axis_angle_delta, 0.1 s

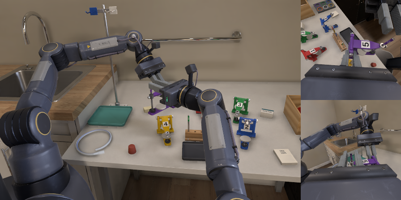R 477 160 276, -26 96 1, 96 26 -2, 22. L 549 236 213, 18 -65 -74, -97 -26 0, 11. Camera 112 -533 615, 40 80 -45, 88 -47 -7

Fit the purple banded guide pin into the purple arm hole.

right position: 0.6 -2.3 0.0; rotation: 0.53 -0.74 0.42 0.2
left position: 0.0 0.0 0.1; rotation: -0.92 0.39 0.04 0.2; gripper: 0.0
